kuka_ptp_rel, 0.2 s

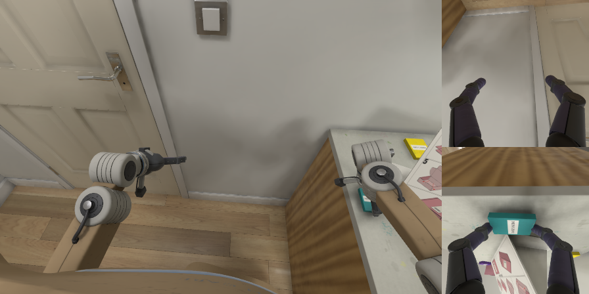R joints 35 10 -37 58 15 -91 2, 478 -345 25, 7 -47 -88, 99 15 1, 68, tips 0 -49 146, 0 36 147. L joints -13 0 -2 124 11 -69 -90, 396 291 104, 65 3 -76, -14 99 -7, 108, tips 0 62 146, 0 -62 147. Torso joints 591. Base. Head 16 53. Camera 87 21 652, 58 16 -80, 27 -96 0

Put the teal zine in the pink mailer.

R: PTP_REL {A1 -3.75, A2 4.68, A3 0.01, A4 14.65, A5 2.20, A6 -5.15, A7 0.01}
R: GRIP(53.5)
L: PTP_REL {A1 -1.70, A2 -0.41, A3 4.09, A4 0.98, A5 -2.74, A6 -0.51, A7 0.88}
L: GRIP(107.8)
